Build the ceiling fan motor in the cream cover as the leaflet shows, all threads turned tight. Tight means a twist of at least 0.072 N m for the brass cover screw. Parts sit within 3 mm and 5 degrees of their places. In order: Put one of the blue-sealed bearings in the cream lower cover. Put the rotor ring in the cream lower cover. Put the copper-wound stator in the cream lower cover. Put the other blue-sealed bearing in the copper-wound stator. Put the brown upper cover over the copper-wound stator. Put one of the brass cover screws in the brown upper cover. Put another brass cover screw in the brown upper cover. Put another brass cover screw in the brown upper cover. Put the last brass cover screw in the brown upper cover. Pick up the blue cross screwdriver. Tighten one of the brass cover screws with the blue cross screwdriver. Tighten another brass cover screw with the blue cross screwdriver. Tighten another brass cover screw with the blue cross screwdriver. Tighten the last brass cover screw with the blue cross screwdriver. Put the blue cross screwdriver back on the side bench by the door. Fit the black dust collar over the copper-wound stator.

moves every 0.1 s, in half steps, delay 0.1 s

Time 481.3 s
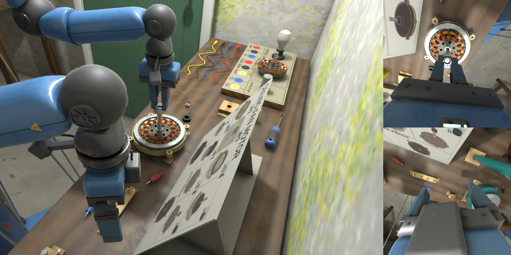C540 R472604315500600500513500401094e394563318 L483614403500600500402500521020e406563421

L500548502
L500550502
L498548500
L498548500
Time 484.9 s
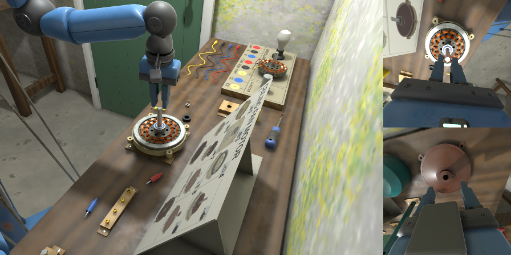C540 R489624234500600501461501408064e433556291 L483612403500600500402500521020e406563421

hold
hold
R502500500
hold
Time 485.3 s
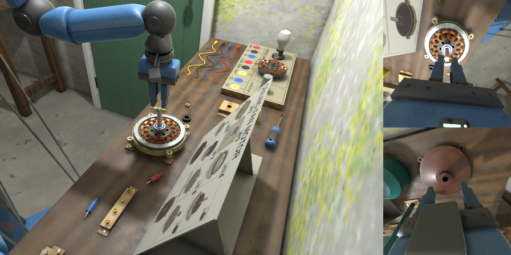C540 R489624234500600500461500408064e434555290 L483612403500600500402500521020e406563421

R502500498
L502500500
hold
L500500500
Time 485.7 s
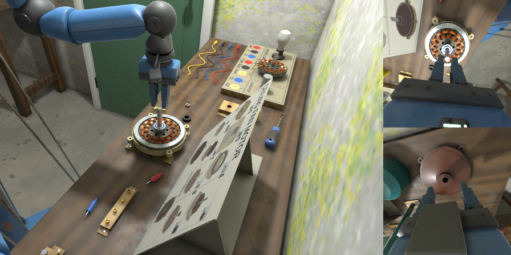C540 R490624234500600500461500408064e434555290 L483612403500600500402500521020e406563421

hold
hold
R502516502500498500500
R506534502500494500500
R506550502500492500500
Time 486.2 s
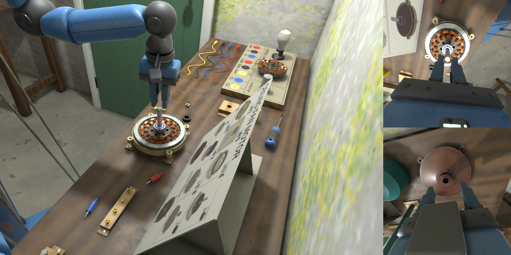C540 R490627234500600500463500407064e434555290 L483612403500600500402500521020e406563421

R506556504500492500500
R504546502
R500526500
R498510500
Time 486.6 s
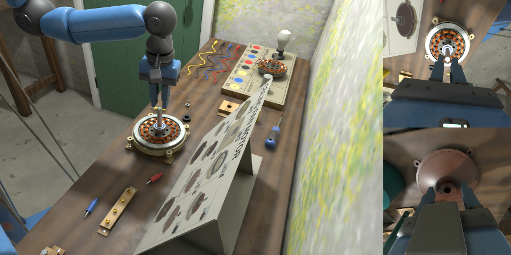C540 R491637235500600501467500406064e437553288 L483612403500600500402500521020e406563421

hold
hold
R500500500500500500460
R500500500500500500460
R500500500500500500460
